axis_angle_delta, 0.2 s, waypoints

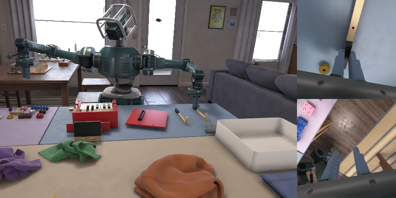R 217 -569 176, -1 0 -100, -43 -90 0, 28. L 193 538 28, 1 1 -100, 21 -98 0, 10. Base. Camera 1622 259 507, -95 -2 -30, -4 100 4

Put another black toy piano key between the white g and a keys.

right position: 0.0 0.0 0.0
left position: 0.8 -1.7 3.3; rotation: 0.23 -0.77 -0.60 0.1; gripper: 0.0
base: 0.0 0.0 0.0
